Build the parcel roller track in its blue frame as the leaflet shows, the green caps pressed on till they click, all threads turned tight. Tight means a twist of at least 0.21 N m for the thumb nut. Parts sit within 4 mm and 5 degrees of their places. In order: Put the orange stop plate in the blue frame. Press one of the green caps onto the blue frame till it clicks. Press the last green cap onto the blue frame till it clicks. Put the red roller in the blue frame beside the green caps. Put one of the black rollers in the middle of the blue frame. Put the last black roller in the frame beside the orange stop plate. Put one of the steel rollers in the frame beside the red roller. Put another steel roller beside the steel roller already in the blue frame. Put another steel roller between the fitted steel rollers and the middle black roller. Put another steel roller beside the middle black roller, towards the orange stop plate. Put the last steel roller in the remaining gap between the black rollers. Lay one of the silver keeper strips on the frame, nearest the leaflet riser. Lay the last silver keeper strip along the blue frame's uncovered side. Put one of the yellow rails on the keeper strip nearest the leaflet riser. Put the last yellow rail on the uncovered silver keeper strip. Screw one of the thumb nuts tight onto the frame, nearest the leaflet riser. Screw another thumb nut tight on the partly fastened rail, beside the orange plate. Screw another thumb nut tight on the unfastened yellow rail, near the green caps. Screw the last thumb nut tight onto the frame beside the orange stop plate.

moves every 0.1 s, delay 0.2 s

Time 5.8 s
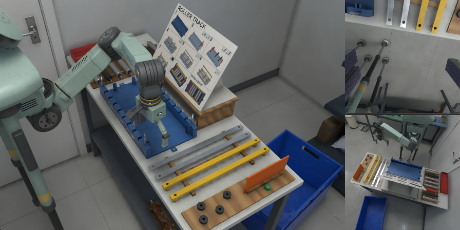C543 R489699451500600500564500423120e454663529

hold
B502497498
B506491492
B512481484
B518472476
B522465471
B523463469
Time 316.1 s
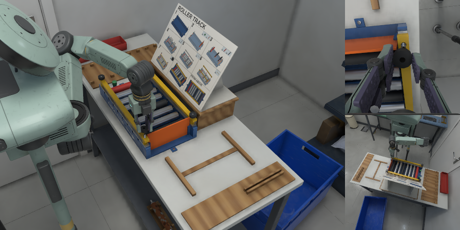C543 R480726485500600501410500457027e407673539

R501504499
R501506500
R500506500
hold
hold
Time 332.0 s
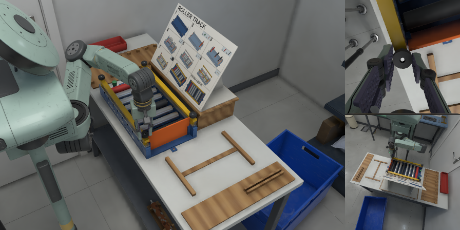C543 R480731484500600500599500514027e417687545

R500501500500559500500e500501500
R500501500500559500500e499500500
R500501500500559500500e499499500
R500501500500558500500e501501500
R500501500500558500500e501503501
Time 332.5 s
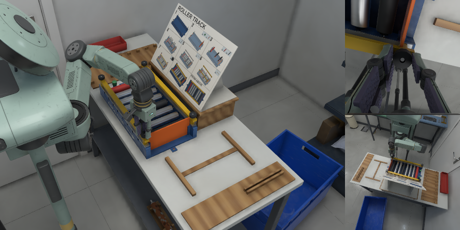C543 R480731484500600500563500422027e416687545

R500500500500558500500e508515504
R500500500500558500500
R500500500500555500500e520532506
R500500500500535500500
hold
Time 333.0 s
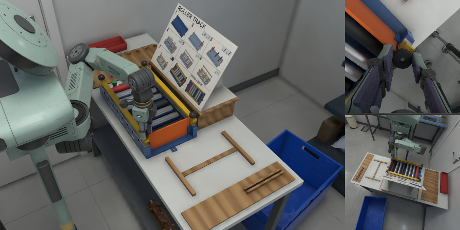C543 R480731484500600500475500403027e420693547

hold
R500500500500500500500
R500500500500496500510
R500500500500477500507
R500500500500456500500e483472495
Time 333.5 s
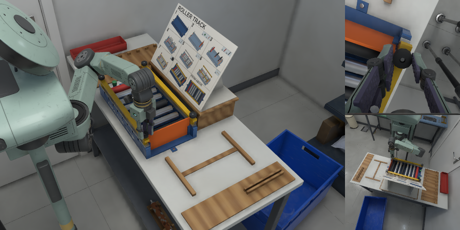C543 R480731484500600500438500422027e423698548

R500500500500444500500
R500500500500442500500
R500500500500442499500e479464488
R500500500500442499500
R500500500499442500500e487478490
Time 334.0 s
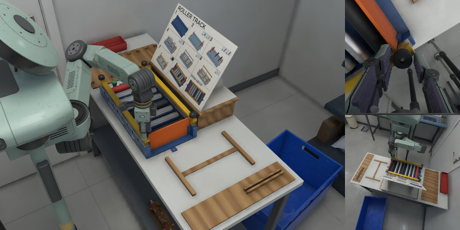C543 R480731484500600501495500400034e416685545

R500500500499443500500e495493496
R500500501500442499500e497499499
R500500500500443499500e498498499
R500500500500443500500e499499500
R500500500500442500500e500501501
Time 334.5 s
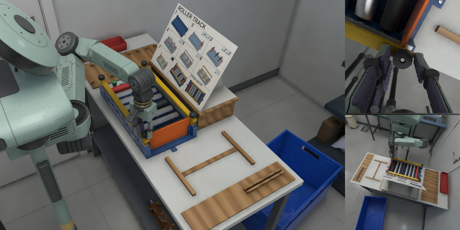C543 R481731484500600500589500454034e410675541

R500500500500442500500e502505502
R500500500500443500500e501502501
R501500500500442500500e500500501
R500500500500443500500e500500500
R500500500500443499500e499501500
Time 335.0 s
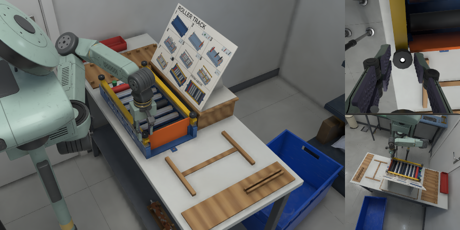C543 R480731484500600500585500552034e411676541

R500500500500442500500e498499500
R500500500500442500500e499497499
R500500500500442500500e500500500
R500500500500443500500e500501500
R500500500500443500500e502504502
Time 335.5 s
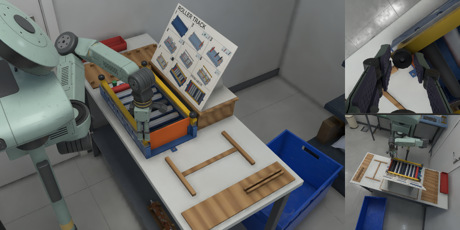C543 R481731484500600500498500600034e410675541

R500500500500442500500e501502501
R500500500500442500500e500499500
R500500500500442500500e500499499
R500500500500442500500e500500500
R500500500500442500500e497494497
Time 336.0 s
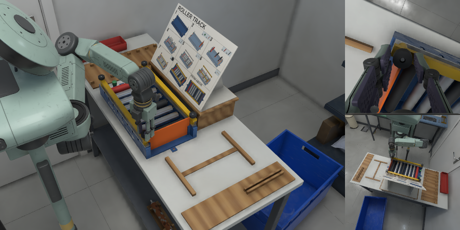C543 R481731484500600500414500551034e410675541

R500500500500449500488
R500500500500488500500e499498499
R500500500500530500500
R501500500500553500500
R501500500500558500500e520538515
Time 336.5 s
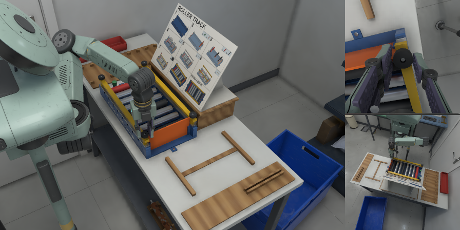C543 R480731484500600500403500474028e409672539

R500500499500559500500e515529511
R500500499500558500500e509515505
R500500499500559500500e502505502
R500500500499558500500e499500499
R500500500499558500500e498499499
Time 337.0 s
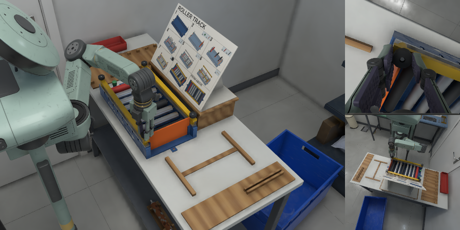C543 R481731484500600501426500567027e417686545

R500500500500558500500e501501500
R499500500500559500500e501502500
R499500500500559500500e499499499
R499500500500557500500e498497499
R499500500500557500500e499500500
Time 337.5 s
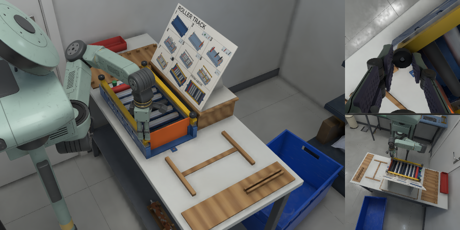C543 R481731484500600500510500599027e417687545

R500500501500557500500e501502500
R500500501500558500500e499499499
R500500501501557500500e499497499
R500500501501558500500e500499500
R500500501501559500500e502501500
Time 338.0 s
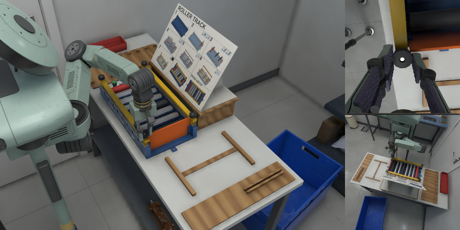C543 R481731484500600500594500533027e416687545

R500500501500559500500e500499499
R500500501500558500500e499498499
R501500501501557500500e501499500
R501500501501557500500e502499500
R501500501501559500500e500498500
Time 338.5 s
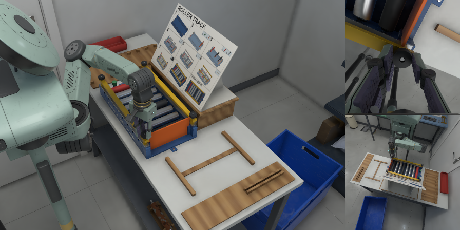C543 R480731484500600499576500435027e416687545

R501500501500558500500e505508502
R501500501500559500500
R501500501500558500500e520532507
R501500500500554499500
R501500500500534499500
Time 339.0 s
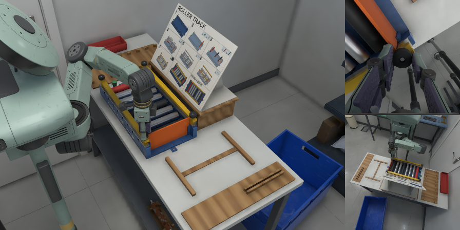C543 R480731484500600500483500401027e419691546

R501500500500514500500
hold
hold
R501500500500478499510
R501500500500455499507e482473496
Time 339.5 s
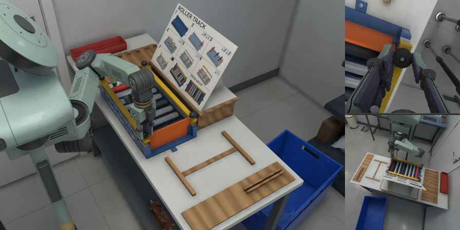C543 R480731484499600500437500423027e424700548

R501500500500444499500
R500500500500444500500e480464491
R500500500500444500500
R500499500500445500500
R500499500499444499500
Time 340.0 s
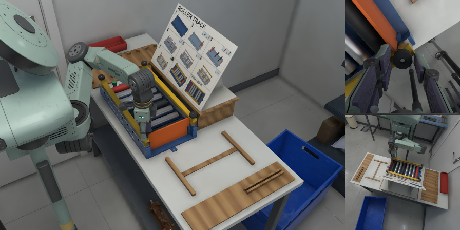C543 R481731484500600500502500400034e417687545

R500500500499444499500e488482491
R500500500500443500500e496494498
R500500500500444500500e501502501
R500500500500444499500e499501500
R500500500500443499500e498500500
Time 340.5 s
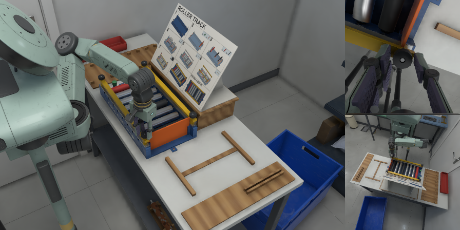C543 R480731484500600500585500447034e411676541

R500500500500444500500e500501501
R500500500500443500500e501503502
R500500500500444500500e500500500
R500500500500444500500e499498499
R500500500500445500500e500501501
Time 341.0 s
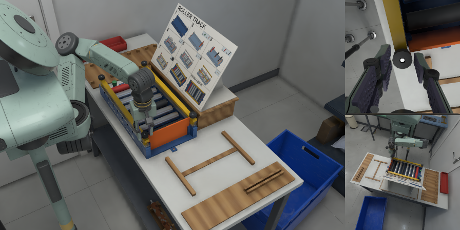C543 R480731484500600500590500543034e411676541

R500500500500444500500e500502502
R500500500500444500500e499500501
R500500500500443500500e498498499
R500500500500444500500e500501500
R500500500500445500500e501502501
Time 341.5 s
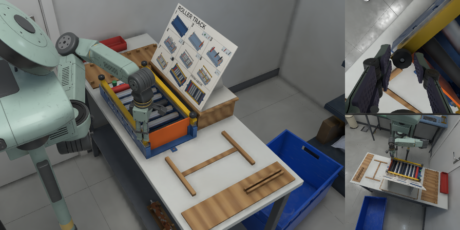C543 R481731484500600500523500597034e411676541

R500500500500444500500e500500500
R500500500500444500500e499498499
R500500500500443500500e500501500
R500500500500451500481e501503502
R500500500500487500500e507514507
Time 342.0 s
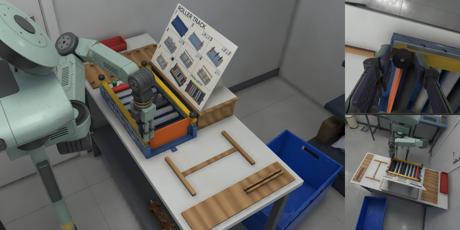C543 R480731484500600500423500564034e410676541

R500500500500527500500
R501501500500549500500
R501501500500554500500e511520507
R501501500500555500500e506512504
R500501500500555500500e502505501
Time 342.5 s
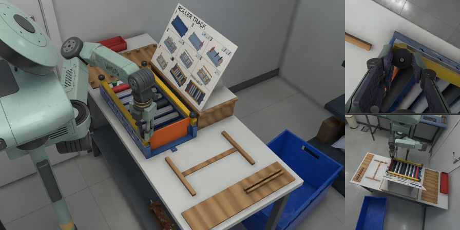C543 R480731484500600500421500561028e415684544

R500501500500555500500e499499500
R500501500500554500500e496495499
R500501500500554500500e500502501
R500501500500553500500e501503501
R500501500500553500500e498499500
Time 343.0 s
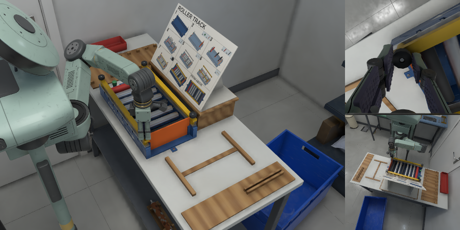C543 R481731484500600500506500600027e416686545

R500501500500553500500e501502500
R500501500500554500500e501502500
R500501500500554500500e498499500
R500501500500554500500e499498499
R500501500500553500500e500500500
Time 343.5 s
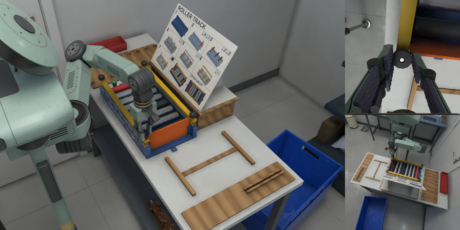C543 R481731484500600500584500554027e416687545

R499501500500554500500e501502500
R500501501500553500500e501502500
R500501501501550500500e499498499
R500501501501544500500e502502501
R501500502501534500500e499498500
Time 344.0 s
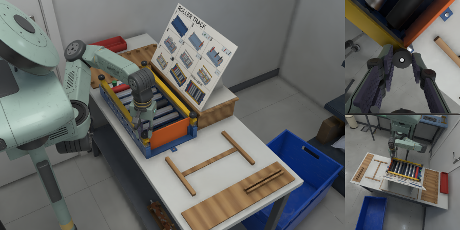C543 R481731484500600499593500462028e416687545

R501500502500526500500e498497499
R501500502500515500500
hold
hold
R500500500500500500500
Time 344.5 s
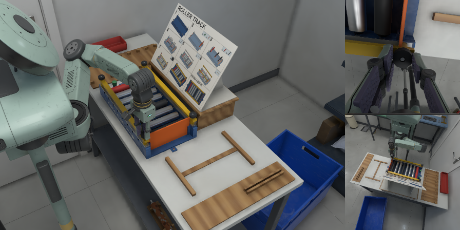C543 R480731484500600500560500420027e416686545

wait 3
R500500500500499500510
R500500500500499500507
R500500500500500500500
hold
hold
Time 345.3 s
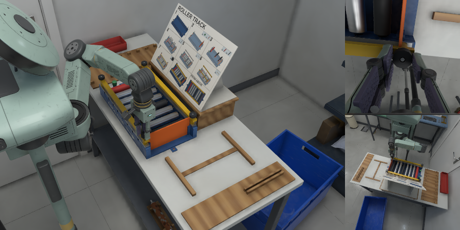C543 R480731484499600499560500420031e416686545

hold
R501486501501501499540
R503471499501501499540
R508460492500500500540
R515459484500500501540e525468490
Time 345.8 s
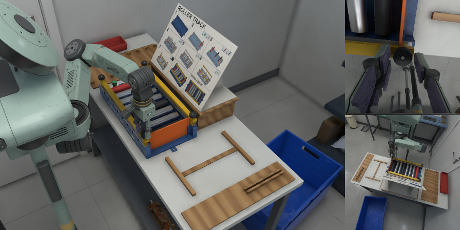C543 R480728484500600500559500419038e416686545

R524464475500500500540e535464486
R529472469500500500540e540465483
R527479469500500500533
R523483474e538485487
R518487481e535499493
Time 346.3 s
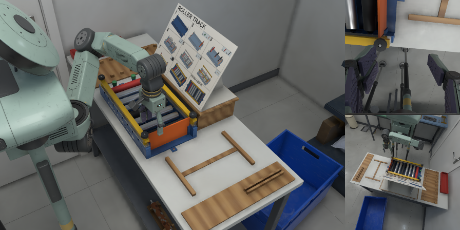C543 R491710473500600500559501419080e430670539

R513492486e525502496
R507496493
hold
R500500500
hold
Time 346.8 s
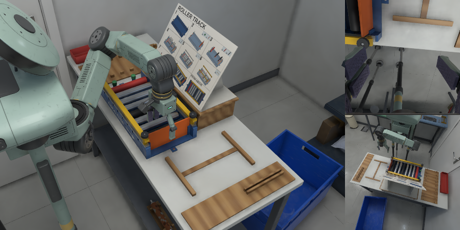C543 R498705465500600500559501419100e444666534

hold
hold
R499500500
hold
hold
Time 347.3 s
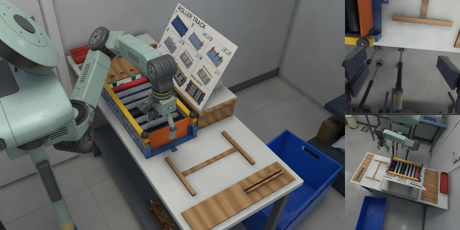C543 R498705465500600500559500419100e444666534

hold
hold
hold
hold
hold
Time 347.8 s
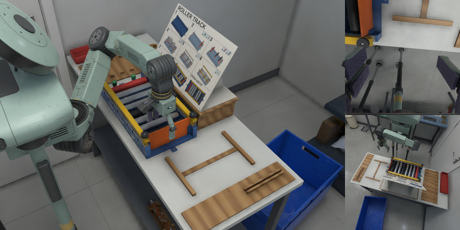C543 R498705465500600500559500419100e444666535

done
